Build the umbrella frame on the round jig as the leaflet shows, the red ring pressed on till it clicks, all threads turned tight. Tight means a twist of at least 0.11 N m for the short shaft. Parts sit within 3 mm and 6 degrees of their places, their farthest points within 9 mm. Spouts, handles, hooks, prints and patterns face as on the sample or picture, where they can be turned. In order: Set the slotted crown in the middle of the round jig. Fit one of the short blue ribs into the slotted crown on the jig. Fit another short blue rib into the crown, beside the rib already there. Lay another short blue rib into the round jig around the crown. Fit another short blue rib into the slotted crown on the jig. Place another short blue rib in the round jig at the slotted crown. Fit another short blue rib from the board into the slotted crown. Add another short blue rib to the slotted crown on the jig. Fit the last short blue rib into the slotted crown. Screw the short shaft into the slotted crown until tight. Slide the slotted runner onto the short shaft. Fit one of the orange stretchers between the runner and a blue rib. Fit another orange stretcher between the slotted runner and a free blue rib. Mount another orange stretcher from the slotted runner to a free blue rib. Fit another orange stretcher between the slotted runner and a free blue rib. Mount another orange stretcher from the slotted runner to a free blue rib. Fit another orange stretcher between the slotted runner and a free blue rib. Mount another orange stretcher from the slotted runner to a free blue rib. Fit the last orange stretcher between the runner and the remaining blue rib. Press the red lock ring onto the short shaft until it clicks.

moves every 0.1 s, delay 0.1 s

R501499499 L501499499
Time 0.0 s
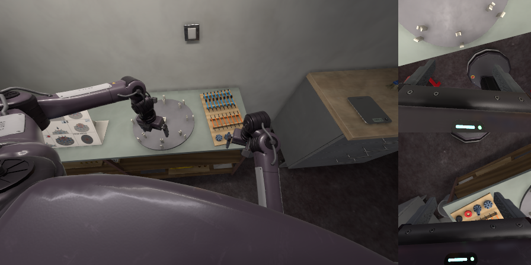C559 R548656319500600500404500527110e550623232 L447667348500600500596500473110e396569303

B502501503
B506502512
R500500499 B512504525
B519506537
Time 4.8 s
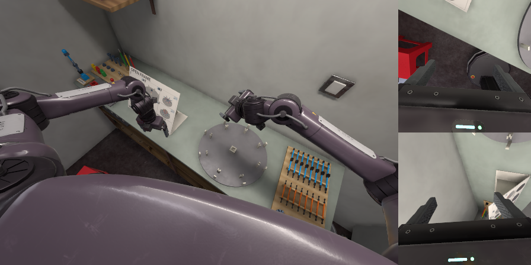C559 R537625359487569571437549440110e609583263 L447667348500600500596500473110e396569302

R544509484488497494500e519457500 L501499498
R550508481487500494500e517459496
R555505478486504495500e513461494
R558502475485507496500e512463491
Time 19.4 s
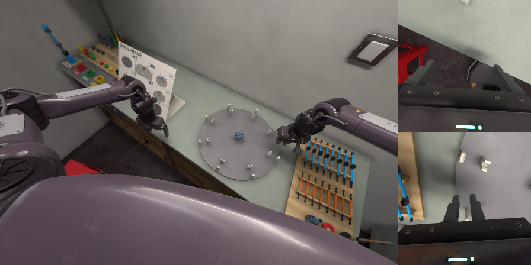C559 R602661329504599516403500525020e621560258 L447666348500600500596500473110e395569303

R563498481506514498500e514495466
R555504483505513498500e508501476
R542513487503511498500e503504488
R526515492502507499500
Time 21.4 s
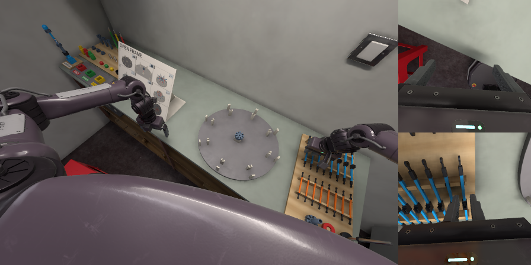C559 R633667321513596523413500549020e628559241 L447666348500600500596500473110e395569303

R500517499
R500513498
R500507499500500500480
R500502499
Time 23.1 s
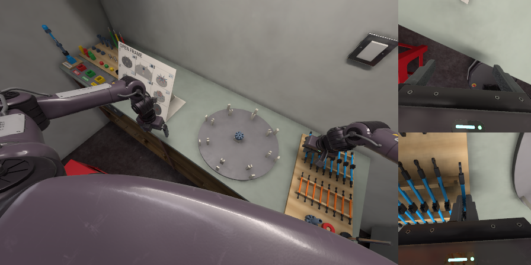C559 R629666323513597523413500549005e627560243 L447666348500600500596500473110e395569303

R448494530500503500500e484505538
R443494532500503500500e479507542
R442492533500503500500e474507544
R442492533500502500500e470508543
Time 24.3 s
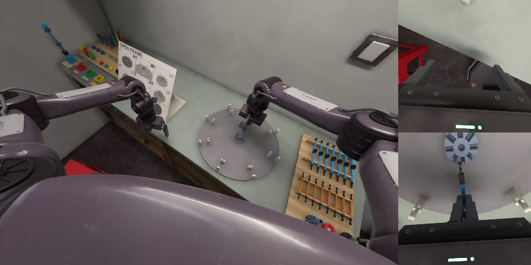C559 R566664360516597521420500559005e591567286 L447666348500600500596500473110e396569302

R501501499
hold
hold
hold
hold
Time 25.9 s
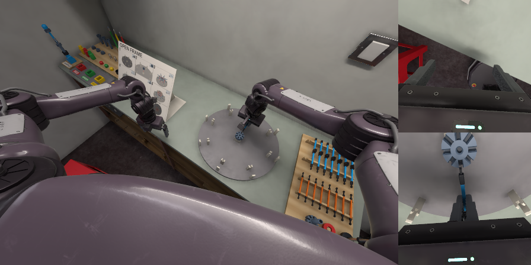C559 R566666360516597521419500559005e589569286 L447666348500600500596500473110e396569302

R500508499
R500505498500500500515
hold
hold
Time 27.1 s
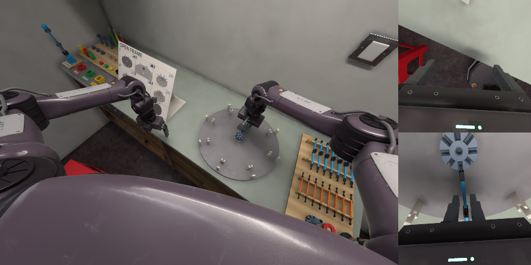C559 R566667360516597521419500559020e589569286 L447666348500600500596500473110e396569302

R531488480500499500500e530490484
R544495473500497501500e538490476
R553498468500497501500
R557498466500498500500
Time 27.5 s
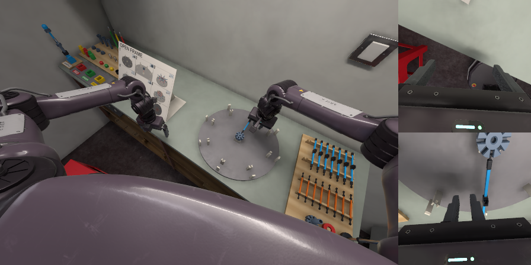C559 R579662353515597521418500558020e603565278 L447667348500600500596500473110e396569302

R558498465500497500500
R558498465500497500500e531490460
R559498465500497500500e526488461
R558497466500497500500
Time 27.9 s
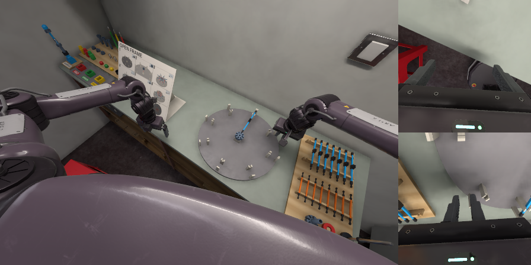C559 R604661338514597522416500554020e620561260 L447666348500600500596500473110e395569303

R557498465500498500500
R554499466500498500500
R547505471500498500500
R537511478500498500500
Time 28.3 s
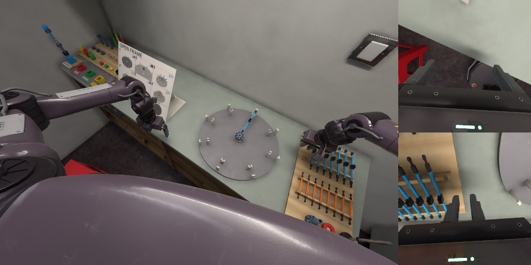C559 R628661323513597523414500551020e628558242 L447667348500600500596500473110e395569303

R522513486
R510512493
R503507497500500499500
R500501499
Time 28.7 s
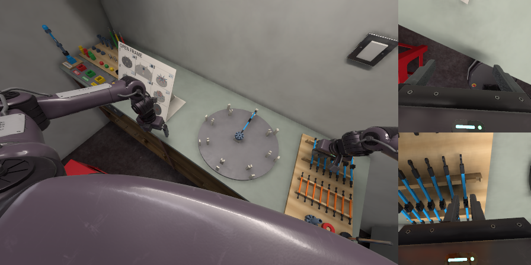C559 R640666317512597523413500549020e629559237 L447666348500600500596500473110e395569303

hold
hold
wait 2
R499499500
R498499500e499498505
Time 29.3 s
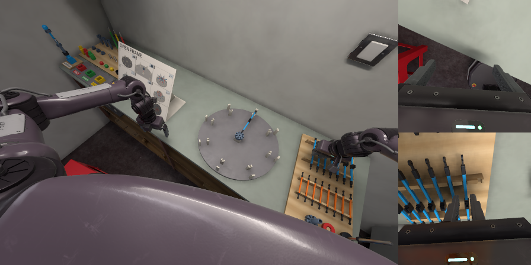C559 R640666317513597523413500549020e629559237 L447667348500600500596500473110e395569303

hold
hold
hold
hold
R499503499
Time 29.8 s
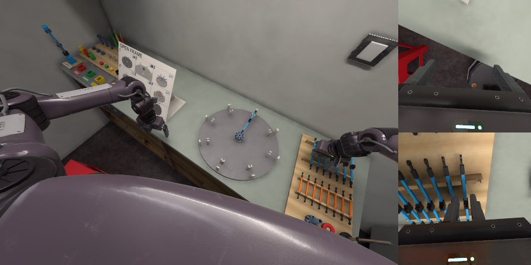C559 R640667317513597523413500549020e629559238 L447667348500600500596500473110e395569303

R499507499
R499512499500499500500
R499516499
R499514499
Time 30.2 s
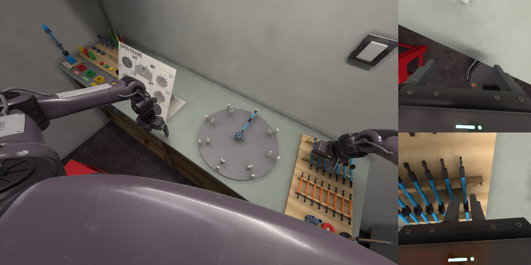C559 R639670317513597523413500549020e628560239 L447667348500600500596500473110e395569303

R500508499501500500480
R499503499
hold
R499499500500500500500
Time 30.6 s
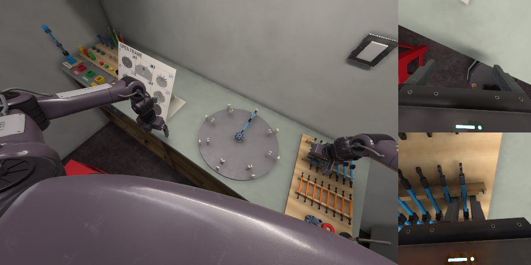C559 R639675317513596523412500548019e628562240 L447667348500600500596500473110e395569303

hold
R500499499
R500498499
R500492499
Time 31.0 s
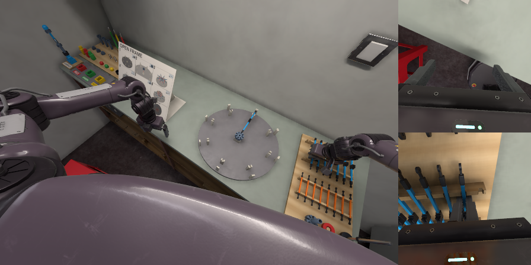C559 R639675317513596523412500548005e628562240 L447667348500600500596500473110e395569303

R498485500
R493481503500498500500
R484480507500496500500
R470485515500494500500e498494512
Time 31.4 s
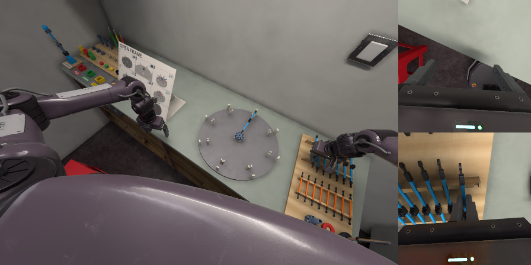C559 R637668318512596523412500547005e628560239 L447667348500600500596500473110e395569303

R456491522500491500500
R446494528500489500500
R441495530500488500500
R439495530500488500500e483504539
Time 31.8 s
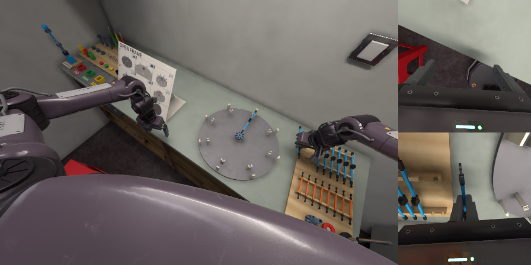C559 R618664329509596525406500534005e626559246 L447666348500600500596500473110e395569303

R439494531500488500500
R440493531500488500500
R439494530500488500500
R440494530500488500500e468504540
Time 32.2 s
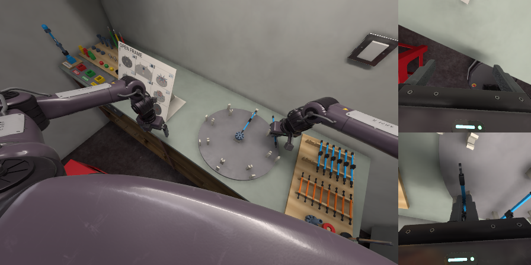C559 R591662343504597526401500516005e619561262 L447666348500600500596500473110e395569303

R440495530500487500500e463500541
R441494531501488500500
R443495529501488500500
R451502523500489500500
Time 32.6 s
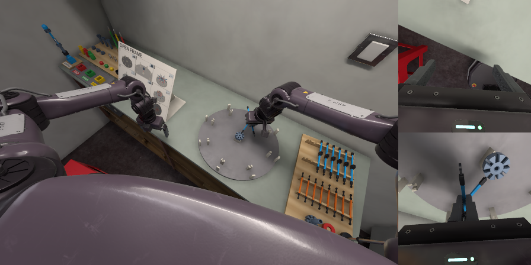C559 R565660357499597526400500497005e604562279 L447667348500600500596500473110e396569302

R461509518500491501500
R477512511501495501500
R490511505501498500500
R498506500
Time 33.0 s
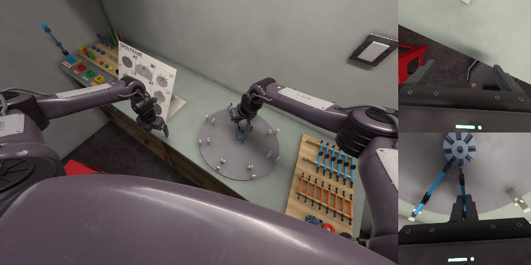C559 R551664364496597526401500486005e590566287 L447667348500600500596500473110e396569302

hold
hold
hold
hold
hold
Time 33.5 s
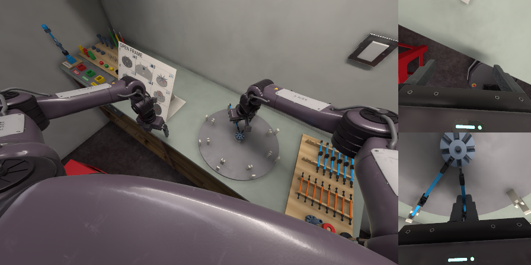C559 R550665364496596526401500485005e588567288 L447667348500600500596500473110e396569302

R502499498
hold
hold
R501499499
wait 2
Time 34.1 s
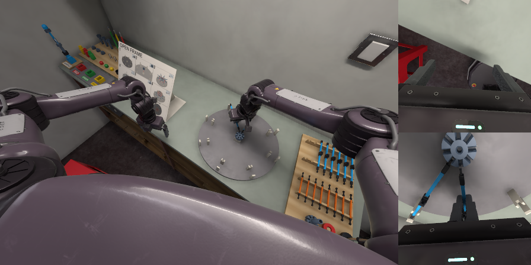C559 R550665364496596526401500485005e588567288 L447667348500600500596500473110e396569302

R500501498
R500503498
R501507498
R501509498499499500500e491502503
R500508497
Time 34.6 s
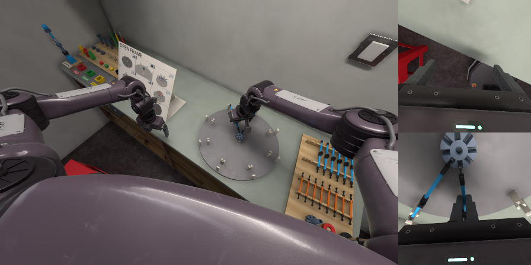C559 R550667364496596526401500486005e588568288 L447667348500600500596500473110e396569302

R500504499500500500515
hold
hold
hold
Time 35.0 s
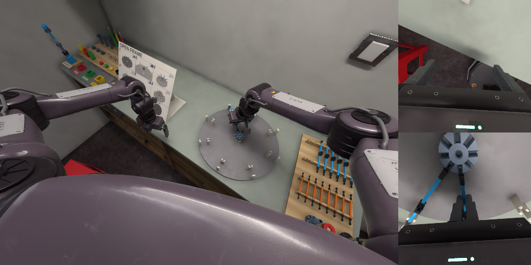C559 R550670364496597525401500485005e586568288 L447667348500600500596500473110e396569302

hold
hold
R501498498
R501492498
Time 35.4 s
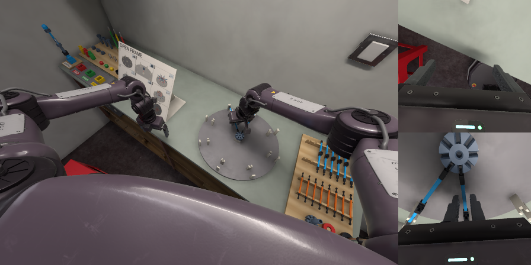C559 R550670364496597525401500485020e586568288 L447667348500600500596500473110e396569302

R502486498500501500500
R508482495500502500500
R517482490500504500500
R533488483501507500500
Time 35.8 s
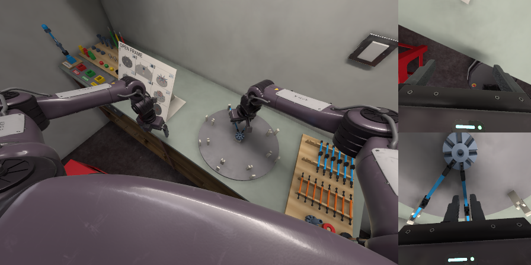C559 R552665363496597525401500486020e589566287 L447667348500600500596500473110e396569302

R546496475500509500500e535495479
R556498470500510501500e540494471
R559497468500511501500e539494467
R560498467500512500500e535495465
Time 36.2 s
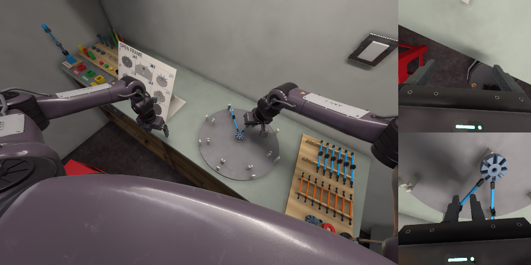C559 R570662354499597526400500499020e605563277 L447667348500600500596500473110e396569302

R560498468500512499500e530495465
R560498468500511500500e527495463
R560498468500511500500e523493464
R560499467500512500500
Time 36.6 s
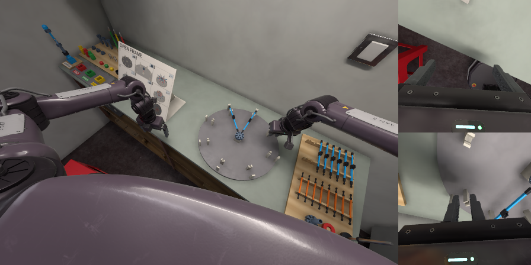C559 R596661340504596526401500516020e620560260 L447667348500600500596500473110e395569303

R560498468500512500500
R560499467500511500500
R559498468500511500500
R555500470500511500500
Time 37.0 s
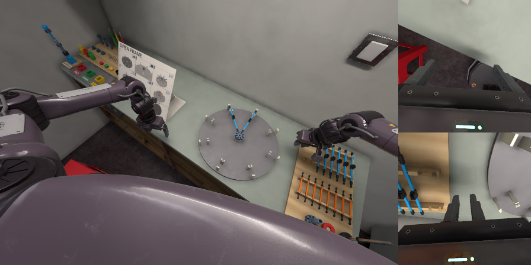C559 R623661326509596525406500534020e627558243 L447667348500600500596500473110e395569303

R549504473500510500500e504497484
R535512481500507499500
R521516489500505499500
R509512494
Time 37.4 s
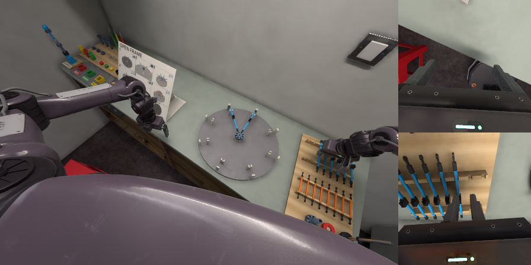C559 R643663315512596523412500547020e629556235 L447666348500600500596500473110e395569303

hold
R499499499
R499499499
hold
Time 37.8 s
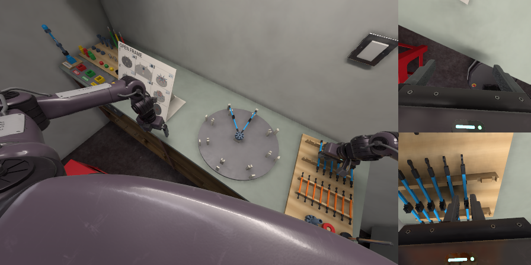C559 R646666313513597523413500549020e629558235 L447666348500600500596500473110e395569303

hold
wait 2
R498499499
hold
R498499499
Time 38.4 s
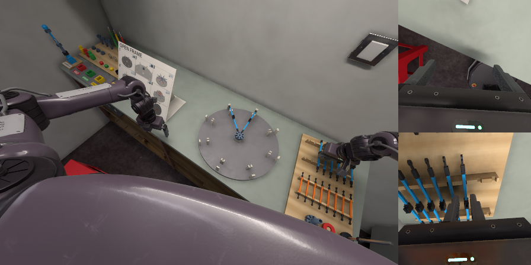C559 R646666313513597523413500549020e629558235 L447666348500600500596500473110e395569303

hold
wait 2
R500502499
R500506499
R499512500
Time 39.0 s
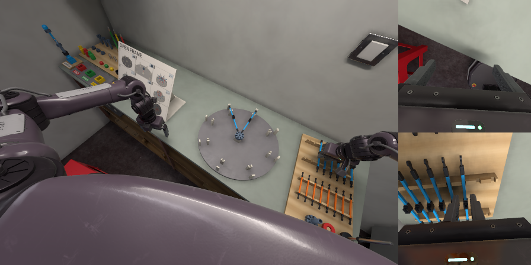C559 R646667313513596523413500549020e629558235 L447666348500600500596500473110e395569303

R499517500
R499514499
R500508498500500500480
hold
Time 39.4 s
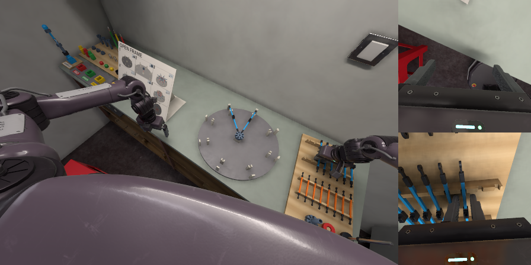C559 R646673313513597523413500549020e628561237 L447666348500600500596500473110e395569303

R499500499
hold
hold
hold
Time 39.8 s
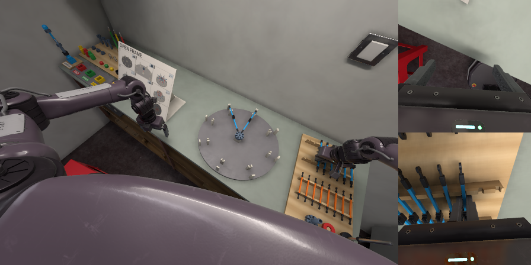C559 R645674313513597523413500549005e628561238 L447666348500600500596500473110e395569303

R500498499
R500493499
R498485500
R492476503500497500500
R483471506500493500500
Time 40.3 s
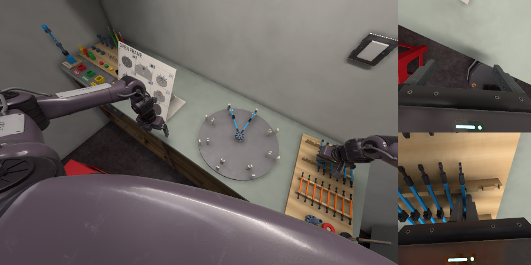C559 R645671313513597523413500549005e629560236 L447666348500600500596500473110e395569303

R467478512500487500500e500491505
R452489518500481500500e497497516
R442496522500478500500e495500523
R437497524500477500500
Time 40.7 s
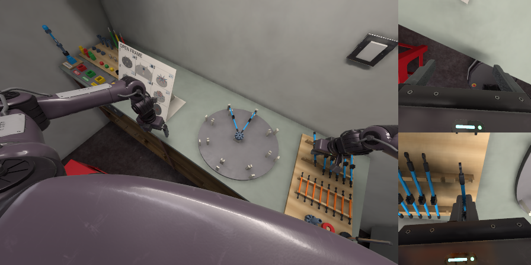C559 R632663319508597525405500531005e629557237 L447667348500600500596500473110e395569303

R435496525500477500500
R435496524500477501500
R435497523500477501500e484504537
R436497523500477500500e480500541
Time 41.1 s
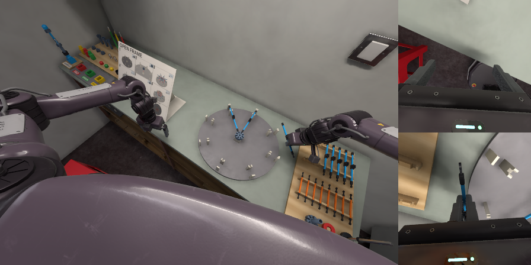C559 R604661330499597526400500496005e625558249 L447666348500600500596500473110e395569303

R436497523500476500500
R436497524500476500500
R436497523500477500500
R437496523501477500500e464502540
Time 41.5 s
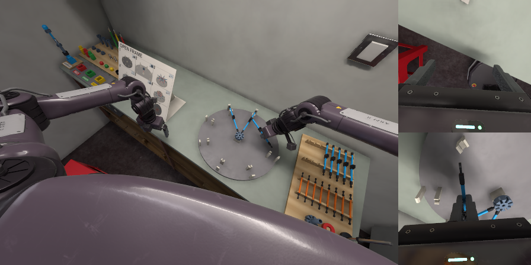C559 R576661341490597523408500461005e616559266 L447667348500600500596500473110e395569303

R437496522501477501500e459499540
R440497521500478500500
R449503518500480500500
R460511514501483501500
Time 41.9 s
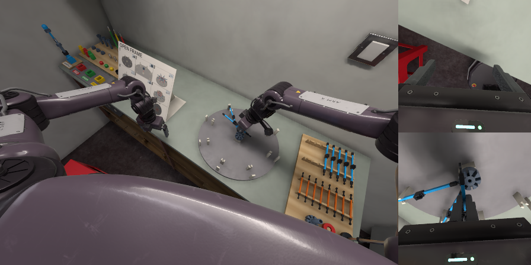C559 R549659352482597518427500432005e599559283 L447666348500600500596500473110e395569302

R476513508501489501500
R490511502500495500500
R497506499
R500501499
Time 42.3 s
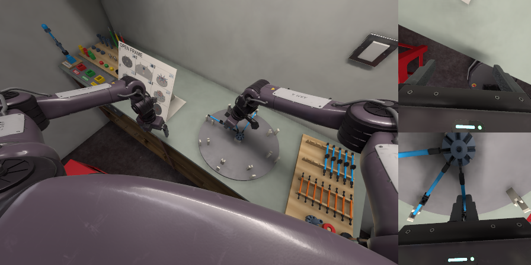C559 R537665356479597515441499420005e587563289 L447666348500600500596500473110e396569302

hold
hold
hold
hold
R502499498
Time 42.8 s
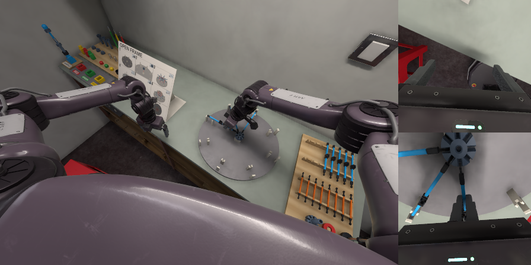C559 R536665356479597515441499420005e587563289 L447666348500600500596500473110e396569302

hold
hold
hold
R501501499
R501503499
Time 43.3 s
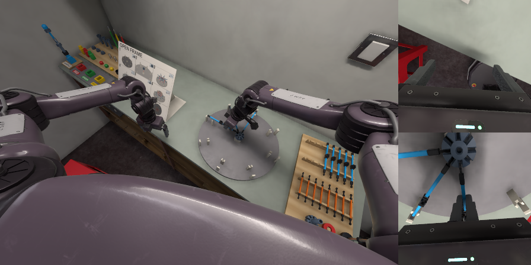C559 R537665356479597515441499420005e587563289 L447666348500600500596500473110e396569302

R500507498501500499500
R500509498
R501508498
R501504499500500500515
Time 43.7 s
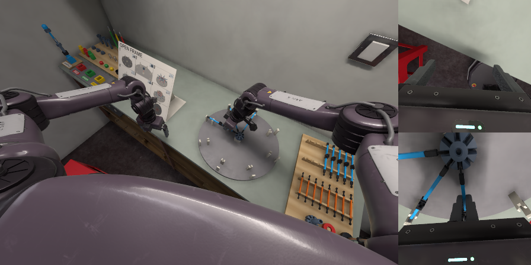C559 R536668356480597515441500420005e586565289 L447666348500600500596500473110e396569302

hold
hold
hold
hold
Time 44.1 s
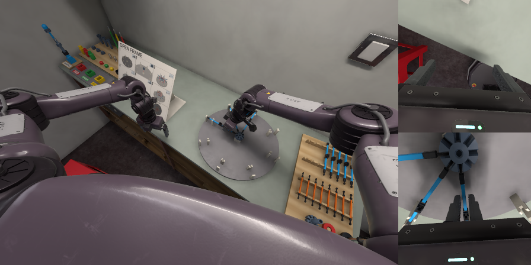C559 R536669356480597515441500419020e585565289 L447666348500600500596500473110e396569302

R501499498
R501498498
R501492498
R502486498500501500500
R509482496500504500500
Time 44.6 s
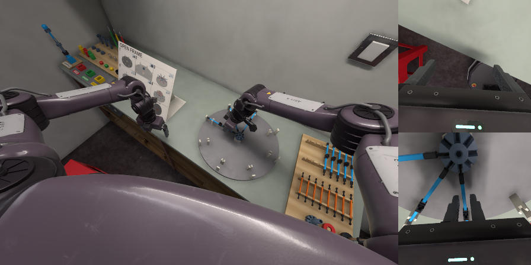C559 R537668356480597515441500420020e586565289 L447666348500600500596500473110e396569302

R518482492500507501500e519489493
R534489486500512501500e530491485
R549495481500518500500
R558498476500521500500
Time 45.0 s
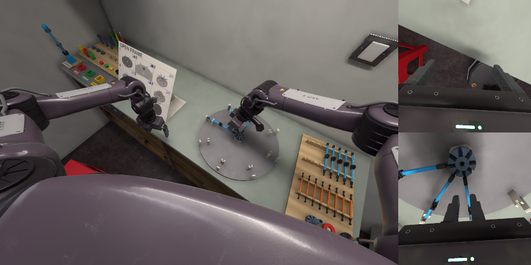C559 R545662353481597518432500427020e596560285 L447667348500600500596500473110e396569302

R562498475500522500500
R563499474500522500500e535495465
R563499474500522500500
R564498475500522500500
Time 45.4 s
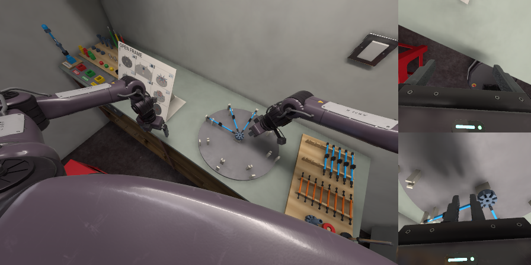C559 R571661343488597523412500453020e613559270 L447666348500600500596500473110e395569302

R564499474500521500500
R563499474500521500500e519496464
R564498474500522500500e515495467
R563498474500522500500e512496469
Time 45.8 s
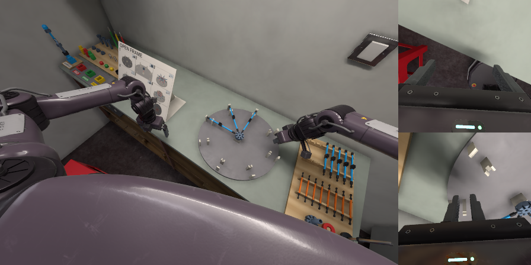C559 R599661331496597526401500484020e625558252 L447667348500600500596500473110e395569303

R563499474500522500500e509497472
R563498474500522500500e507497474
R563498474500522500500e505497478
R558501475500521500500
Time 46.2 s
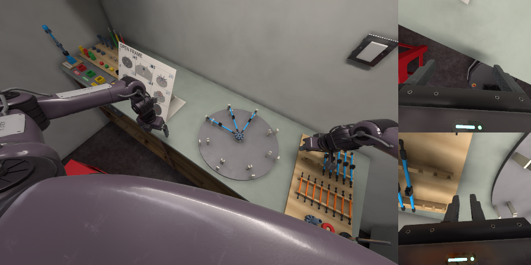C559 R627661320505597526402500518020e629556237 L447667348500600500596500473110e395569303

R552503478500519499500
R537511484500515499500
R523516491500510500500
R510513495
